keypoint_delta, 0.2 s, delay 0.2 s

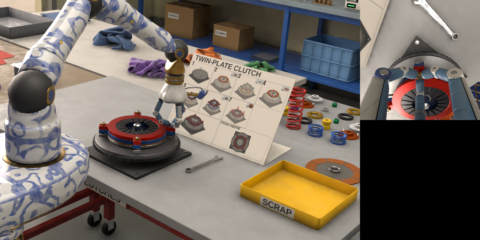R 13 716 1720, -1 100 0, -57 -1 -82, 10, tips 0 -13 132, 10 6 133, -12 7 132. Base. Camera 822, 2 37 93, 100 -6 0

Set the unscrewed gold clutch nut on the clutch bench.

R500500500489501495511501506t500505497i491495493m511494493 B500500500
